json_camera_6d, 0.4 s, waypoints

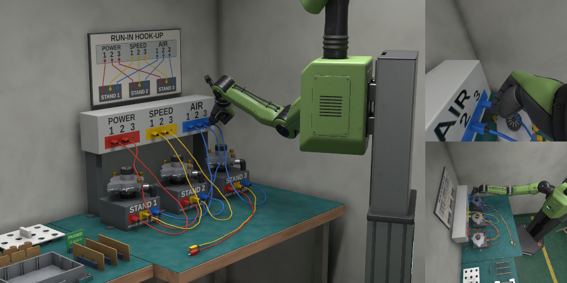R 0 -72 2546, -53 68 51, 68 -2 73, 0, tips 14 37 124, 17 53 125, 6 45 64, -10 42 57. Base. Camera 733, -1 -98 -21
{"arm": {"position": [0.000, -0.072, 2.546], "rotation": [-0.506, -0.736, 0.448, 0.680, -0.021, 0.733], "gripper": 0.000, "thumb": [0.014, 0.037, 0.124], "index": [0.017, 0.053, 0.125], "middle": [0.006, 0.045, 0.064], "ring": [-0.010, 0.042, 0.057]}, "base": [0.000, 0.000, 0.000]}

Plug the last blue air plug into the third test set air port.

{"arm": {"position": [-0.001, -0.071, 2.547], "rotation": [-0.512, -0.735, 0.444, 0.673, -0.022, 0.739], "gripper": 0.011, "thumb": [0.015, 0.029, 0.124], "index": [0.015, 0.065, 0.125], "middle": [0.006, 0.044, 0.073], "ring": [-0.010, 0.040, 0.065]}, "base": [0.000, 0.000, 0.000]}
